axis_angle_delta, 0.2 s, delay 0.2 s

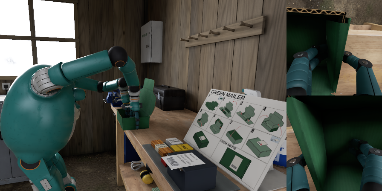R 479 -105 21, 3 0 -100, 2 100 0, 74, tips 0 -45 146, 12 47 147, -12 44 147. L 477 100 30, 13 -2 -99, 3 100 -1, 22, tips 0 17 144, 12 -22 146, -12 -22 146. Base. Camera 186 -1156 375, 31 94 -16, 95 -31 1

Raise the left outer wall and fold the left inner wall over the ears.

right position: -0.3 -0.4 -1.3; rotation: -0.99 0.16 0.00 2.2; gripper: 7.1; thumb: 0.0 0.0 0.0; index: 0.0 -0.5 -0.1; middle: 0.0 0.1 0.0
left position: 0.0 0.3 -0.6; rotation: 0.15 -0.99 -0.01 4.7; gripper: 0.6; thumb: 0.0 -1.3 -0.5; index: 0.0 1.1 -0.3; middle: 0.0 1.2 -0.3
base: 0.0 0.0 0.0
